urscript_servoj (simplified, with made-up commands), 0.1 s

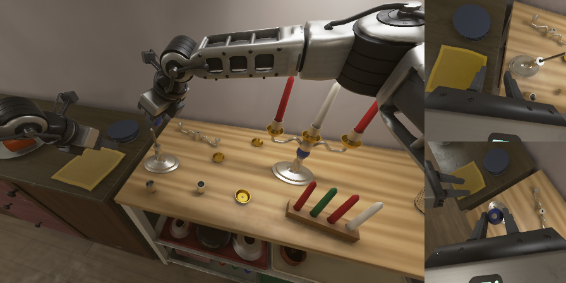R joints 102 8 -102 81 -89 50 23, 524 114 203, 33 45 -83, 80 -60 0, 32. L joints 106 65 -120 108 -107 42 32, 519 275 125, 53 -19 -83, -34 -94 0, 39. Torso joints 374. Base. Head -5 43. Camera 123 -7 479, 73 -6 -68, -8 -100 0
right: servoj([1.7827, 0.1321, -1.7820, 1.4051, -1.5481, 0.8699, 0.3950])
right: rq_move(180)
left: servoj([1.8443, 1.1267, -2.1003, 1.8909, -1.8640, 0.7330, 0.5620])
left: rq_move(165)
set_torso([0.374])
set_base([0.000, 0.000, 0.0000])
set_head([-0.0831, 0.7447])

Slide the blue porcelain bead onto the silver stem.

right: servoj([1.7627, 0.0684, -1.7704, 1.3056, -1.5312, 0.8777, 0.3536])
right: rq_move(203)
set_base([0.000, 0.000, 0.0003])
